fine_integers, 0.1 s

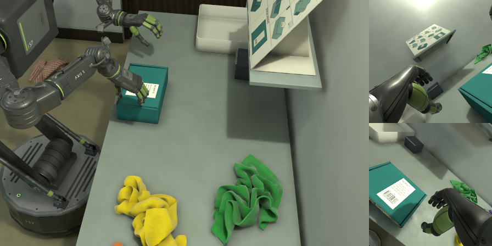R 468 -61 959, -10 5 -99, 93 35 -8, 52, tips 15 13 124, 21 81 125, 4 80 125, -12 81 122, -27 83 109. L 429 280 954, 76 -7 -64, -64 6 -77, 61, tips 16 -4 125, 21 -80 125, 4 -81 126, -12 -81 122, -27 -82 110. Base. Camera 925 -1071 2028, -17 66 -74, 96 29 4
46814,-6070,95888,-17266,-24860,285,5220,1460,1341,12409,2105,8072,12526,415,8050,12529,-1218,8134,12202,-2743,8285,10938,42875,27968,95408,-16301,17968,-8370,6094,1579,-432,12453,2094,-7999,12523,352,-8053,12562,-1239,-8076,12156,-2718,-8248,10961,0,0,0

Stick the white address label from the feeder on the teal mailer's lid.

46605,-7164,96116,-17239,-24846,371,5229,1476,1408,12407,2110,8104,12486,411,8029,12534,-1241,8201,12149,-2744,8303,10935,42741,29176,95535,-16303,17971,-8368,5211,1516,-1339,12388,2089,-8035,12590,354,-8070,12566,-1236,-8118,12157,-2717,-8243,10963,7,-5,0
